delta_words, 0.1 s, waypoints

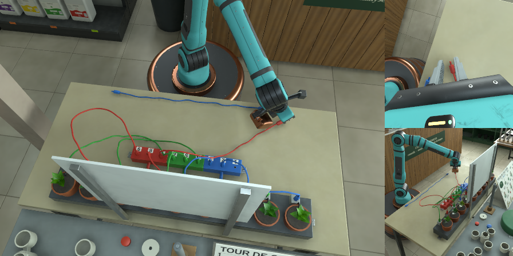R 341 965 591, 46 87 19, 38 0 -92, 25. Camera 1023, -2 87 48, 100 2 0

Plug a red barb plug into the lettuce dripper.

R left 19 down 33 near 10 ccw 4
